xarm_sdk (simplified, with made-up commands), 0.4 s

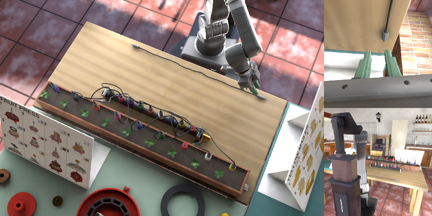R 360 278 93, 6 55 -83, -99 -5 -10, 24. Base. Camera 1107 189 1519, -34 -16 -92, -36 93 -3
arm.set_servo_cartesian([360.4, 278.1, 93.4, -173.0, 32.8, -83.5])
arm.set_gripper_position(189)
base.move(0.0, 0.0, 0.0)

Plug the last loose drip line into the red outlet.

arm.set_servo_cartesian([345.9, 296.7, 46.2, -179.2, 44.3, -94.1])
